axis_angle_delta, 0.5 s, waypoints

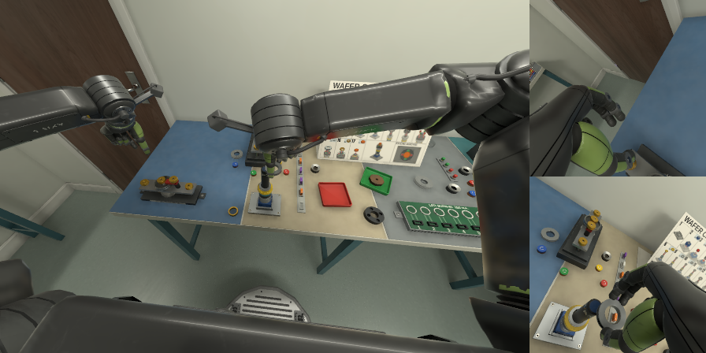R 413 18 211, 1 4 -100, 99 -17 1, 37, tips 14 18 124, 24 70 126, 6 70 125, -10 43 56, -22 42 51. L 482 439 174, 0 0 -100, -51 -86 0, 41, tips 15 -19 124, 24 -74 125, 6 -75 125, -10 -40 66, -22 -39 60. Base. Head 6 50. Camera 99 11 545, 63 6 -77, 10 -99 0

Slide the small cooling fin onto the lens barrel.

right position: 1.0 1.7 -1.0; rotation: 1.00 -0.10 0.00 6.7; gripper: 2.2; thumb: 0.1 1.5 -0.3; index: -0.1 -0.8 -0.1; middle: 0.0 -0.6 -0.2; ring: 0.0 0.0 0.0; little: 0.1 -0.1 0.1
left position: 0.1 -0.1 0.0; rotation: 0.99 -0.13 0.11 0.1; gripper: 4.1; thumb: 0.0 0.0 0.0; index: 0.0 -0.1 0.0; middle: 0.0 -0.1 0.1; ring: 0.0 0.0 0.0; little: 0.1 -0.1 0.0
base: 0.0 0.0 0.0
